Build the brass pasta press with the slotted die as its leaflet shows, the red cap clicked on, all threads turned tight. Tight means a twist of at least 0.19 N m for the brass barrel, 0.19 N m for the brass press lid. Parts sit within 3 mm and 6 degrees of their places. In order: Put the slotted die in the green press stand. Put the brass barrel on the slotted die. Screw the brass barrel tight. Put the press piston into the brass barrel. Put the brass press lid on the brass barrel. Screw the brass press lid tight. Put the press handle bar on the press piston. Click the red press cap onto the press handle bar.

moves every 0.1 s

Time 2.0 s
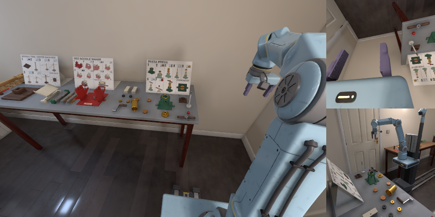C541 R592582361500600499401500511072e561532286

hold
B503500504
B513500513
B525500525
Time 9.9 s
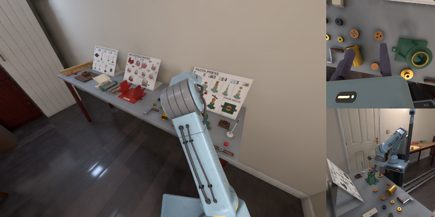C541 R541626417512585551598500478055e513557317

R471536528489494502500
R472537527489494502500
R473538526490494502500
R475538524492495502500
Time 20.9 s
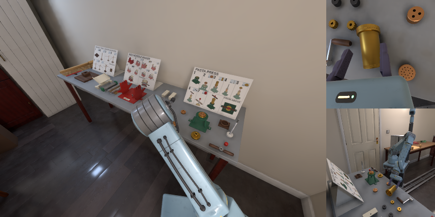C541 R511652409520559578597501475061e493566310

R499519501
R499519501
R498517501
R498511501
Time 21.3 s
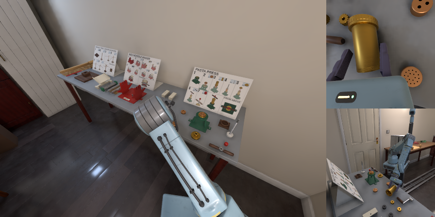C541 R510660409520559578597501475061e493570314

R498506501
hold
R500501500
R500500500499501500477
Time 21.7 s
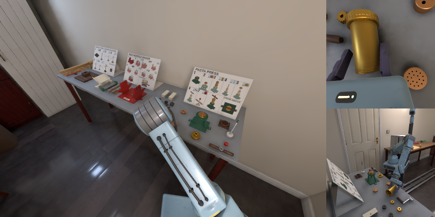C541 R509662410519559578597501475061e492571315

hold
R499500500500500499500
hold
hold
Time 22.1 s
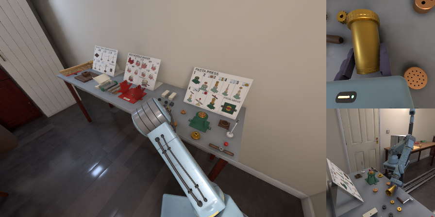C541 R509662410520560578597500475048e491572315

hold
hold
hold
R501492500
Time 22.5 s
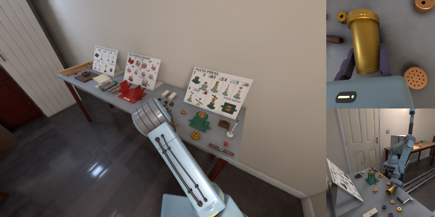C541 R509662409520560578597500475048e491572315

R502481500
R506466501
R512455502501500501500
R519451502
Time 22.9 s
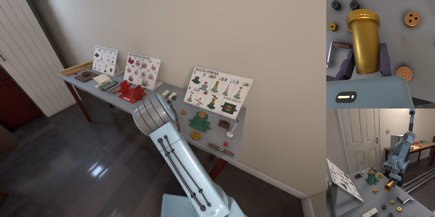C541 R513647410520560577597500475048e494565310

R524452502500499501500
R526458501494494502500
R528463501489488502500
R526471501485483503500
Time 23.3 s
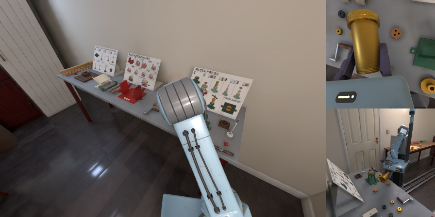C541 R524630411510569571599499487048e510551307

R521478500482480502500
R518483500481480501500
R517486499482480500500
R516489498482480498500
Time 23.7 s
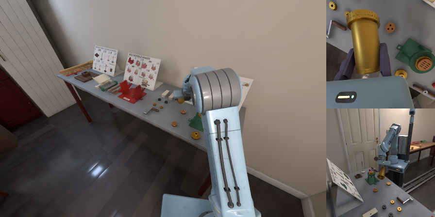C541 R533623410492587549598500518048e530546310

R516491497481480496500
R515493498481480495500
R515495498482480494500
R515496497483480492500
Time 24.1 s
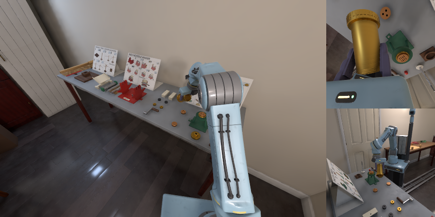C541 R539621409490597521588500547048e538551318

R515497496483480491500
R514498496484480489500
R515500496485480488500
R514500495485480487500
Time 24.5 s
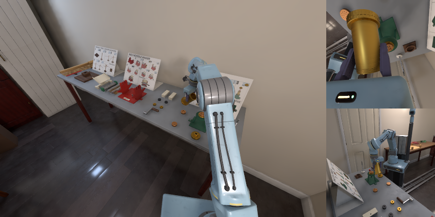C541 R546620407504600497571499571048e540558327

R514501494486480486500
R514502494488480485500e487514510
R514502493489480484500e477512507
R515503492490480483500e469510502
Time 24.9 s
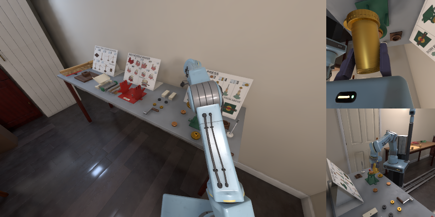C541 R553621405530594485546499589048e534564331

R516504491491480483500e465507497
R517505490492480482500e464504493
R519506489494481483500e464502490
R519507488496485485500e469501489
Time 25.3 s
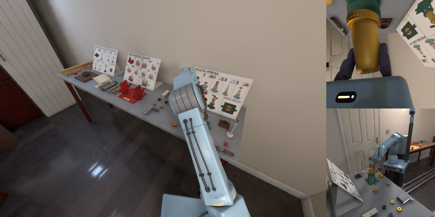C541 R562623400556582490519499598048e519566328

R518506488497488488500e475501490
R511504493498493493500e485502494
R503501497
hold
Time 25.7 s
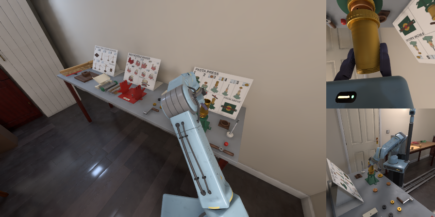C541 R566625398564577493511500599048e513566325

hold
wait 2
R499502500
R499505500e494506502
R499507500e492508503
